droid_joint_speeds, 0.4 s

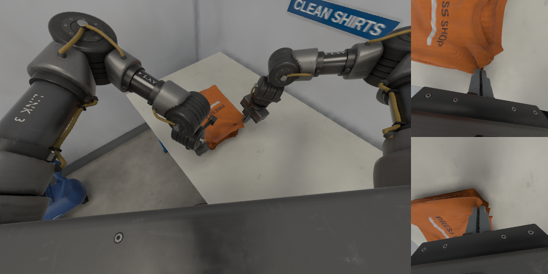R joints 95 37 -110 110 -65 -10 45, 524 -227 119, 18 9 -98, -87 -45 -21, 4. L joints 97 -5 -113 122 -70 -29 -30, 417 -13 120, 36 -16 -92, -86 -44 -26, 3. Torso joints 763. Base. Head -5 58. Camera 119 -6 644, 53 -5 -85, -9 -100 0

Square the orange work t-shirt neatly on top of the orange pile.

[-0.01, 0.06, -0.01, 0.10, 0.00, -0.04, 0.03, 0.99, 0.04, -0.10, -0.06, 0.04, 0.02, -0.01, 0.14, 0.99, -0.001, 0.000, 0.000, 0.000, 0.00, 0.00]
